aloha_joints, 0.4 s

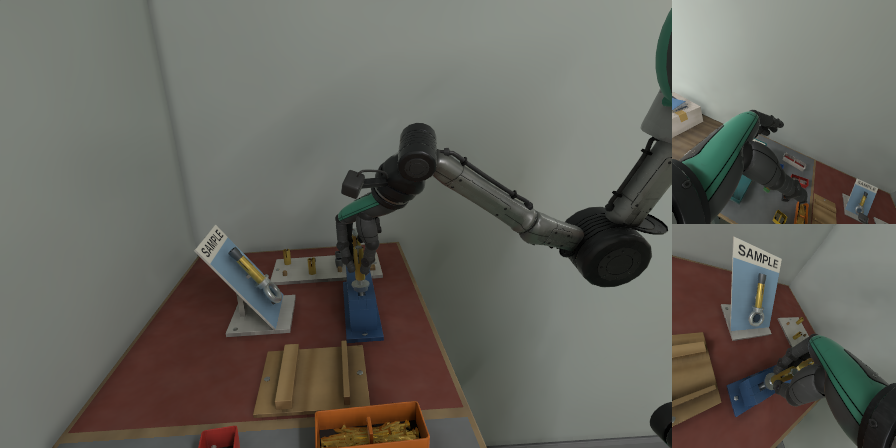R joints 14 13 3 115 -17 -100 44, 471 -358 112, 2 -2 -100, 60 -80 3, 7, tips 15 34 124, 24 55 125, 6 57 125, -10 43 56, -22 42 51. L joints 100 52 -38 131 71 -102 117, 393 118 569, 49 -63 -60, -82 -56 -8, 96, tips 15 12 123, 21 -106 124, 4 -106 125, -13 -107 122, -28 -104 102. Torso joints 308. Base. Camera 532 255 398, -4 -94 -33, -100 7 -7
[1.737, 0.916, -0.656, 2.284, 1.234, -1.778, 2.041, 1.00, 0.015, 0.012, 0.123, 0.021, -0.106, 0.124, 0.004, -0.106, 0.125, -0.013, -0.107, 0.122, -0.028, -0.104, 0.102, 0.248, 0.231, 0.048, 2.008, -0.296, -1.747, 0.770, 0.07, 0.015, 0.034, 0.124, 0.024, 0.055, 0.125, 0.006, 0.057, 0.125, -0.010, 0.043, 0.056, -0.022, 0.042, 0.051, 0.308, 0.000, 0.000, 0.000]

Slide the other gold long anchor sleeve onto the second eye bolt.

[1.738, 0.916, -0.656, 2.284, 1.234, -1.778, 2.041, 1.00, 0.015, 0.012, 0.123, 0.021, -0.106, 0.124, 0.004, -0.106, 0.125, -0.013, -0.107, 0.122, -0.028, -0.104, 0.102, 0.232, 0.227, 0.048, 1.998, -0.299, -1.724, 0.780, 0.00, 0.015, 0.048, 0.119, 0.022, 0.049, 0.123, 0.006, 0.049, 0.122, -0.010, 0.043, 0.056, -0.021, 0.041, 0.051, 0.308, 0.000, 0.000, 0.000]
